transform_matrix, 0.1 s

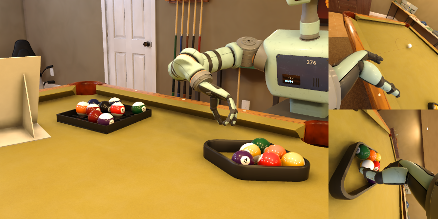R 647 -34 106, 39 26 -88, -22 96 19, 30, tips 66 22 89, 18 73 105, 3 56 105. L 244 472 272, 80 -38 -47, -22 -91 35, 81, tips 13 10 103, 18 -89 104, 3 -89 105. Base. Camera 1389 412 379, -73 -63 -27, -66 75 0
right matrix: -0.892 -0.223 0.392 0.647 -0.123 0.957 0.264 -0.034 -0.434 0.187 -0.881 0.106; gripper: 0.030; thumb: 0.066 0.022 0.089; index: 0.018 0.073 0.105; middle: 0.003 0.056 0.105
left matrix: 0.560 -0.221 0.798 0.244 0.179 -0.909 -0.377 0.472 0.809 0.354 -0.470 0.272; gripper: 0.081; thumb: 0.013 0.010 0.103; index: 0.018 -0.089 0.104; middle: 0.003 -0.089 0.105
base: 0.000 0.000 0.000

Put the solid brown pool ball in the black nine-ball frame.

right matrix: -0.914 -0.081 0.398 0.653 0.013 0.974 0.228 -0.081 -0.406 0.214 -0.889 0.106
left matrix: 0.561 -0.220 0.798 0.244 0.178 -0.909 -0.376 0.472 0.809 0.353 -0.471 0.272
